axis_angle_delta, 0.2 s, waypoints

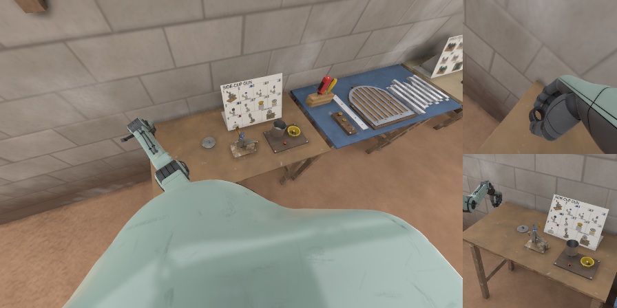R 802 241 86, 0 0 -100, 100 7 0, 30, tips 20 31 149, 31 80 150, 8 81 150, -13 51 67. Base. Camera 92 -24 879, 46 -18 -87, -36 -93 0

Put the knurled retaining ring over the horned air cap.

position: 0.0 0.0 2.0; rotation: -0.34 0.93 -0.11 0.1; gripper: 1.5; thumb: 0.1 1.7 -0.4; index: -0.1 -0.9 -0.2; middle: 0.0 -0.9 -0.3; ring: 0.0 0.0 0.0
base: 0.0 0.0 0.0
